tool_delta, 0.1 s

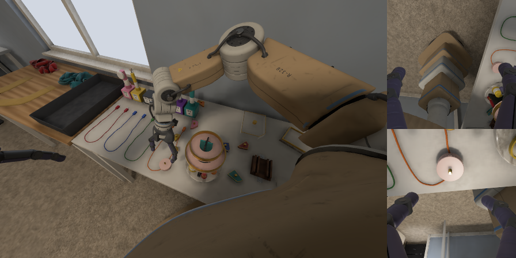R -128 501 259, -15 95 -26, 85 -1 -52, 89, tips 0 -55 146, 0 51 147. L -339 292 69, 0 100 0, 20 0 98, 126, tips 0 75 146, 0 -74 147. Base. Head -29 52. Camera 613, 0 79 62, 100 0 0

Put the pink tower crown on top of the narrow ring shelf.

R510496536501501502501t500501500i500503500 L500500500t500500500i500500500 B500500500
